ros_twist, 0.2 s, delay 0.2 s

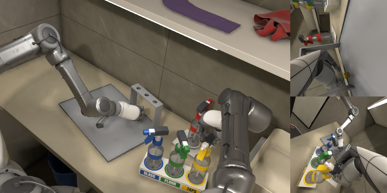R 698 -268 256, 25 3 -97, -14 99 -1, 17, tips 15 31 134, 27 64 135, 8 65 135, -11 47 60. L 741 139 46, 72 43 -54, -51 86 0, 12, tips 15 -31 134, 16 -70 135, 7 -47 80, -10 -43 71. Base. Camera 29 -606 976, 55 55 -63, 76 -65 10

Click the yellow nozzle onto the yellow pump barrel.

right_twist: {linear: {x: 0.000, y: 0.000, z: 0.000}, angular: {x: 0.00, y: 0.00, z: 0.00}}
right_gripper: {position: 0.001}
right_thumb: {thumb_x: 0.000, thumb_y: 0.000, thumb_z: 0.000}
right_index: {index_x: 0.000, index_y: 0.000, index_z: 0.000}
right_middle: {middle_x: 0.000, middle_y: 0.000, middle_z: 0.000}
right_ring: {ring_x: 0.000, ring_y: 0.000, ring_z: 0.000}
left_twist: {linear: {x: 0.021, y: 0.011, z: -0.030}, angular: {x: 0.00, y: 0.00, z: 0.00}}
left_gripper: {position: 0.012}
left_thumb: {thumb_x: 0.000, thumb_y: 0.000, thumb_z: 0.000}
left_index: {index_x: 0.000, index_y: 0.000, index_z: 0.000}
left_middle: {middle_x: 0.000, middle_y: 0.000, middle_z: 0.000}
left_ring: {ring_x: 0.000, ring_y: 0.000, ring_z: 0.000}
cmd_vel: {linear: {x: 0.000, y: 0.000}, angular: {z: 0.00}}
